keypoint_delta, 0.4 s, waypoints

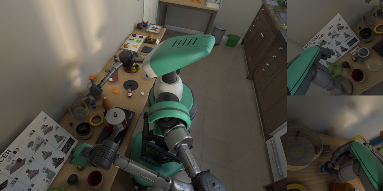R -320 904 732, 0 100 0, -61 0 79, 15, tips 15 33 124, 24 62 125, 6 63 125, -10 40 63, -21 40 56. L -169 641 225, 0 100 0, 92 0 -39, 96, tips 15 12 123, 21 -106 124, 4 -106 125, -13 -107 122, -28 -104 102. Base. Camera 996, 4 75 66, 100 -6 0

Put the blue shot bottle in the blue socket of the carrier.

R507428515491499512507499488t502513496i499493498m500494498r500500496l500500497 L500500500t500500500m500500500 B500500500
